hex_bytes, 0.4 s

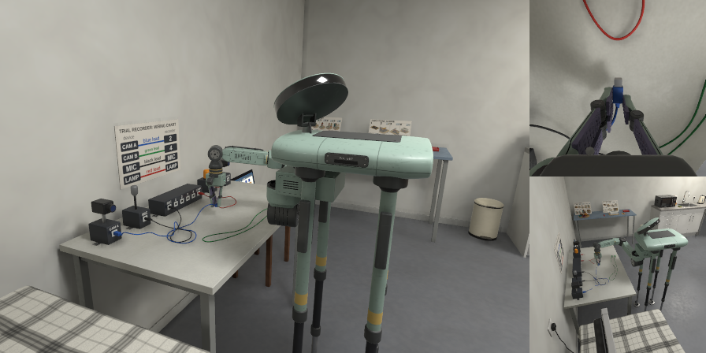R -225 531 1515, 0 100 -1, 97 0 -26, 15. Base. Camera 598, 0 25 97, 100 -2 0

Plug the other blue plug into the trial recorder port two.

8626AF7E27F47FA420EF7800800800
